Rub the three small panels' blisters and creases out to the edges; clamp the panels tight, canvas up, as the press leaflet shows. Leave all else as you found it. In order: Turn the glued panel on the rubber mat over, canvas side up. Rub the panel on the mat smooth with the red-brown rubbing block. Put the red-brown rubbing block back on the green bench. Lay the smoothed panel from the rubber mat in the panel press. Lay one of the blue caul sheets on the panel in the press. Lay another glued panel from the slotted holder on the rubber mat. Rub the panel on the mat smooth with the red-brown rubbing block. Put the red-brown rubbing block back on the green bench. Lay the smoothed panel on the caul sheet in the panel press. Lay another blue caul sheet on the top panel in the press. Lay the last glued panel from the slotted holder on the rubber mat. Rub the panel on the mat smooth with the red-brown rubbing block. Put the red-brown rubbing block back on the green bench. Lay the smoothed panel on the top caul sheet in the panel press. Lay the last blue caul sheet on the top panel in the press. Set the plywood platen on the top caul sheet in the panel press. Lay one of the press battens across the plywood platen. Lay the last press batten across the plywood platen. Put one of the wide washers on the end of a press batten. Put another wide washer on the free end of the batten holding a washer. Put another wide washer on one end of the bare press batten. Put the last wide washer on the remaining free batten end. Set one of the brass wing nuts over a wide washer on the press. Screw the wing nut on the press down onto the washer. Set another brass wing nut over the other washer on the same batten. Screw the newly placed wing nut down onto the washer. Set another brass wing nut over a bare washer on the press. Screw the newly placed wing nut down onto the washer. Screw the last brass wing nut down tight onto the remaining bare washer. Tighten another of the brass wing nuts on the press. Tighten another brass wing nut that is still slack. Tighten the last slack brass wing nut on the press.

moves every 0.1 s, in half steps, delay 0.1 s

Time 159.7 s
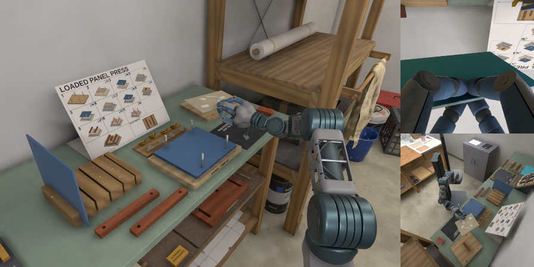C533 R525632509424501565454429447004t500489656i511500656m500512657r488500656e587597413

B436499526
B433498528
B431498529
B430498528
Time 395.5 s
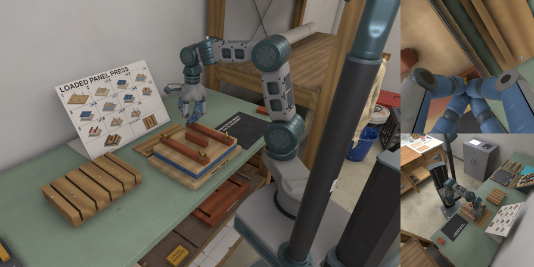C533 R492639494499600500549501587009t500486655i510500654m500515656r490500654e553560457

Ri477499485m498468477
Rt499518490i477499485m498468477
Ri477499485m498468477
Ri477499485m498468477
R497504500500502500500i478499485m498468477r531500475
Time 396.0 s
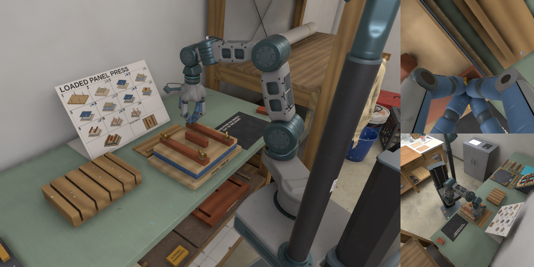C533 R492639494499600500554501584009t500486656i510500654m500515657r490500654e553560457

R497504500500512500500t499518489i478499486m498468477e503504506
R497504500500520500500i478499486m498468477
R497504500500514500500i478499486m498468477
Rt499518490m498468477
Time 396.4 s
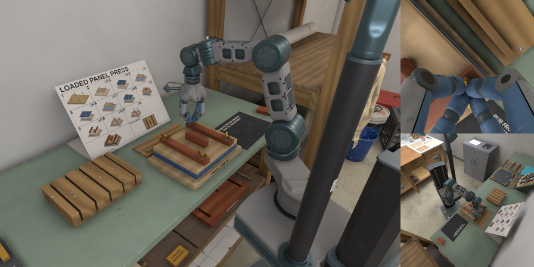C533 R492639494499600500562500578009t500486656i510500654m500515657r490500654e553560458

Ri478499486m498468476r531500474
Rt499518490i479499487m498468477
Ri479499487m498468477
R497504500500506500500t499518489i479499487m498468476
R497504500500518500500t499518489i479499487m498468476r532500473
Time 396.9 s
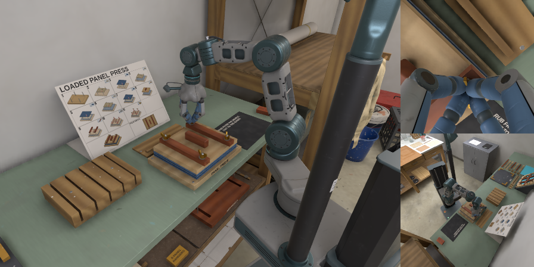C533 R492639494499600500563500578009t500486656i510500654m500515657r490500654e553560458

R497504500499520499500t499518489i479499487m497468476
Rt499518490m497468477
Rt499517490i480499488m497468477
Rt499518490i480499488m497468477
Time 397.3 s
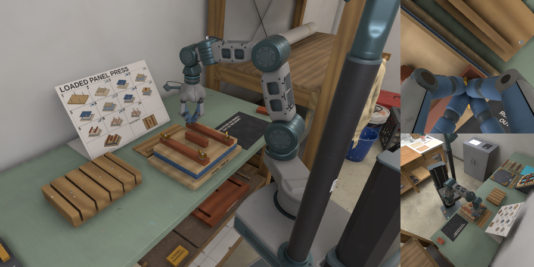C533 R492639494499600500570501572009t500486656i510500654m500515656r490500654e553560457

R497504500500500500500t499518489i480499488m497468476r532500472
R497504500500502500500t499517489m497468476
R497504500500512500500t499517490m497468477r533501472
R497504500500520500500t499517490i481499489m497468477
Rt499517490m497468476
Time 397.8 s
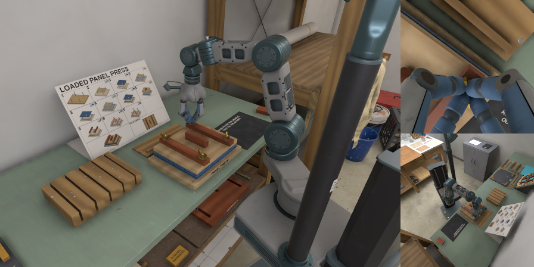C533 R492639494499600500575501566009t500486656i510500654m500515657r490500654e553560457

R497504500499506499500t499517490m497468476r533501471
Rt499517490m497468476
Rt499517490m497468476
Rt499517490m497468476
R497504500500506500500t499517490i482500490m497467476r534501470
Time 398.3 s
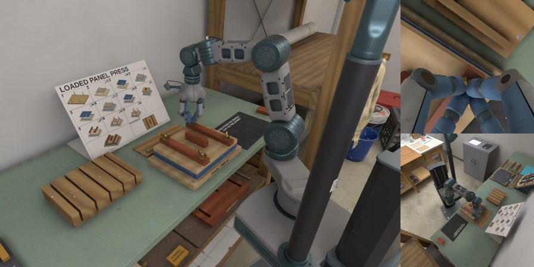C533 R492639494499600500577500564009t500486656i510500654m500515656r490500654e553560457

R497504500500516500500t499517490m497467476
R497504500500520500500t499517490m497467476
Rt499517490m497467476r534501470
Rt499517490m497467476r534501469
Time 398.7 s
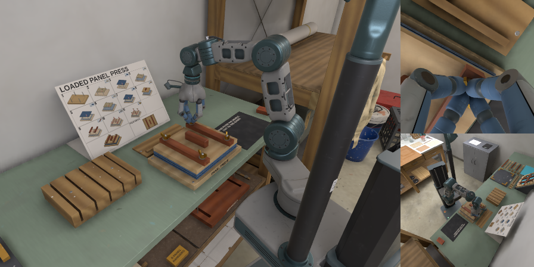C533 R492639494499600500582501557009t500486656i510500654m500515656r490500654e553560457

Rt499517490m497467475r534501469
Rt499517490i483500491m497467476r534501469
R497504500499502499500t499517490m497467476r534501469
R497504500499512499500t499517490m497467475
R497504500499520499500t499517490m497467475r535501468
R497504500500516500500t499517490i484500491m497467475r535501468
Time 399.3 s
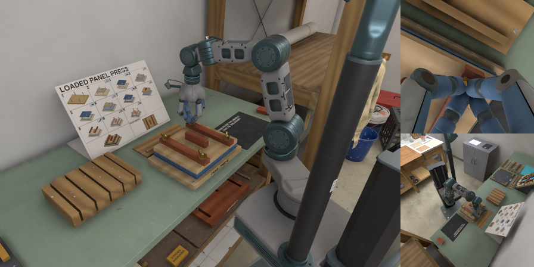C533 R492639494499600500585500552009t500486656i510500654m500515656r490500654e552560457

Rt499517491m497467476r535501468
Rt499517491i484500492m497467476r535501468
Rt499517490m497467475r535501467
Rt499517490m497467475r535501467
R497504500499506499500t499517490m497467475r535501467
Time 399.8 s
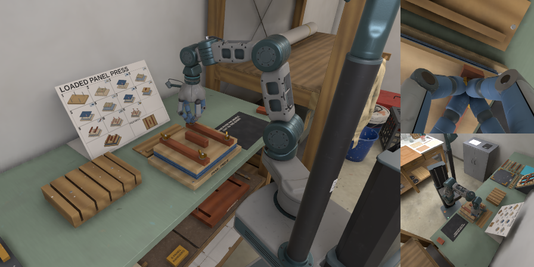C533 R492639494499600501588501548009t500486656i510500654m500515656r490500654e553560457

R497504500499518499500t499517490i485500492m497467475r535501467
R497504500499520499500t499517490m497467475r535501467
Rt499517490m497467475r535501467
Rt499517490i485500493m496467475r535501467
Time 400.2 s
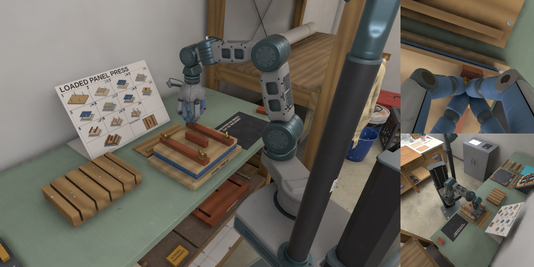C533 R492639494499600500592500539009t500486656i510500654m500515656r490500654e552560456

Rt499517490m496467475r535501467
Rt499517490i486500493m496467475
R499504501499504501500t499517490m496467475r536501466
R499504501497512500500t499517490m496467475
R497504500499520499500t499517490m496467475r535501467
R497504500499516499500t499517490m496467475r535501467
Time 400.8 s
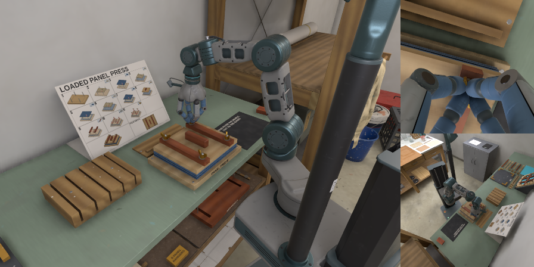C533 R492639494499600500594501535009t500486656i510500654m500514656r490500654e552560456

R497504500500508500500t499517490i487500494m496467475
Rt499517490m496467475r536501466
Rt499517490m496467475r535501467
Rt499517490m496467475
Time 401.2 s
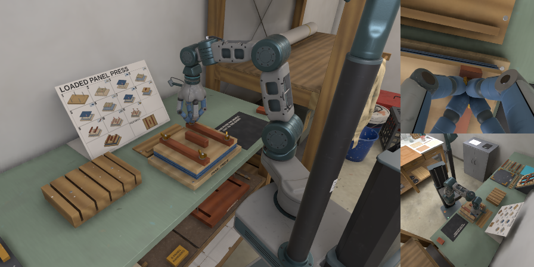C533 R492639494499600501595501530009t500486656i510500654m500515656r490500654e552559456

R497504500499508499500t499517490m496467475
R497504500499518499500t499517490m496467475
R497504500499520499500t499517490m496467475
Rt499517490m496467475r536501466
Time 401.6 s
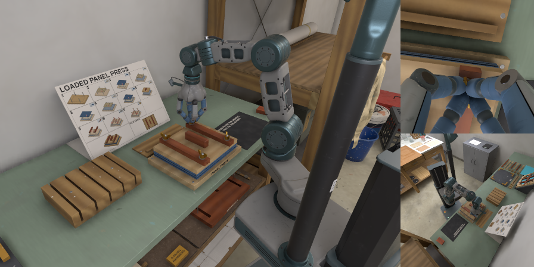C533 R492639494499600501597501523009t500486656i510500654m500515656r490500654e552559456

Rt499517490m496467475
Rt499517490m496466475r535501467
Rt499517490m496466474
R499504501497504500500t499517490m496466474
R499504501497514500500t499517490m496466474
R499504501500522500500t499517490m496467474r536501466
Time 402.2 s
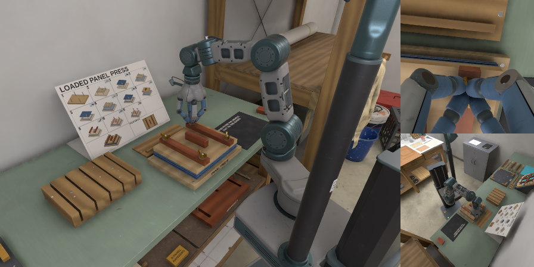C533 R492639494499600500598501519009t500486656i510500654m500514656r490500654e552559456

R497504500500516500500t499517490m496467474
Rt499517490m496467475r535501468
Rt499517490m496467475
R497504500499502499500t499517490m496467475
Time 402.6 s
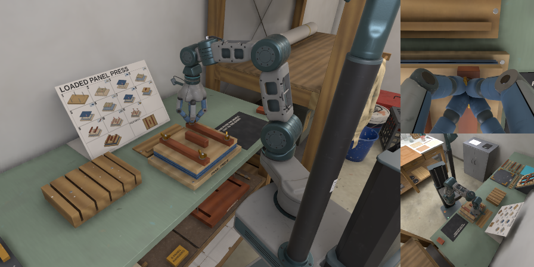C533 R492639494499600500599501511009t500486656i510500654m500514656r490500654e552559456

Rt499517490m496467475r535501467
Rt499517490m496467475
R499504501499508499500t499517490m496467475
R499504501499518499500t499517490m496467475
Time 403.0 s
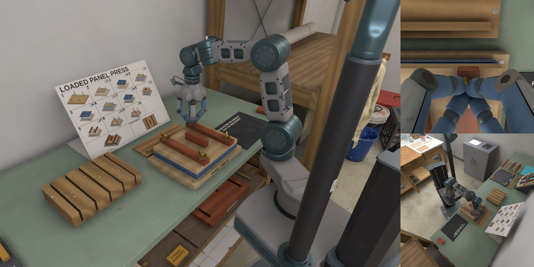C533 R492639494499600500600500509009t500486656i510500654m500514656r490500654e552559456

R499504501497522500500t499517490m496467474
Rt499517490m496467475
Rt499517490m496466474r536500466
R497504500500502500500t499517490m496467474
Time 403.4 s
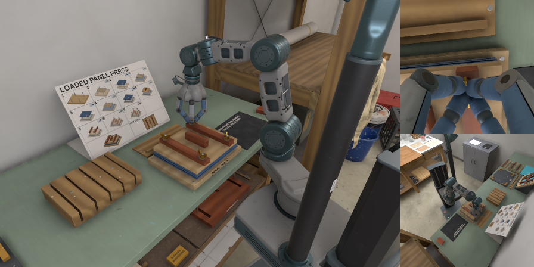C533 R492639494499600500600501501009t500486656i510500654m500514656r490500654e552559456

Rt499517490m496467475
Rt499517490m496467474r535500467
R499504501499504499500t499516490m496467474
R499504501499514499500t499516490m496467474
R499504501499522499500t499516490m495467474
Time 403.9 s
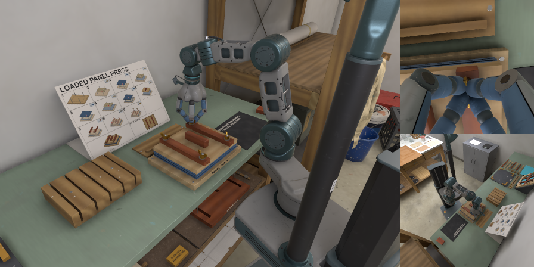C533 R492639494499600500600501500009t500486656i510500654m500514656r490500654e552559455

R499504501497518500500t499516490m495467474
Rt499516491m495467475
Rt499516491i488500494m495467475
R499504501500502500500t499516490m495467474r536500466
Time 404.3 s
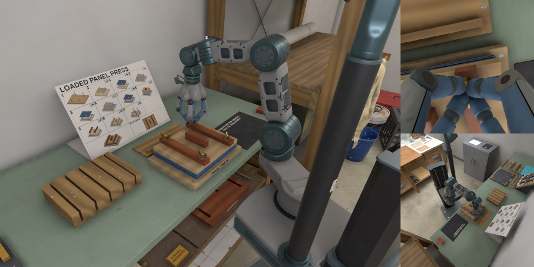C533 R492639494499600500600501491009t500486656i510500654m500514656r490500654e551559455

Rt499516491m495467475
Rt499516491m495467475r535500468
R499504501t499516491m495467475
R499504501499508499500t499516491m495467475
